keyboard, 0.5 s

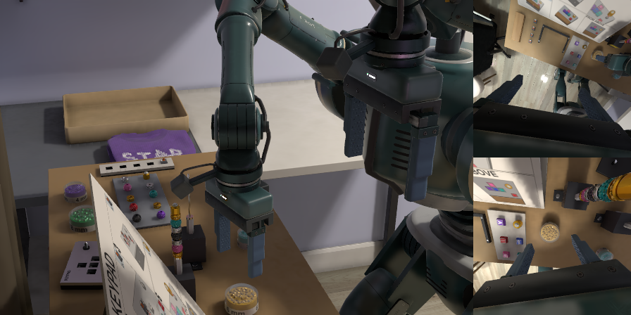R 1 563 875, 1 100 0, -55 0 83, 74. L 160 325 686, 0 100 0, -39 0 92, 110. Base. Camera 654, 0 42 91, 100 0 0

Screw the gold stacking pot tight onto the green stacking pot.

R> d1 f21 s1
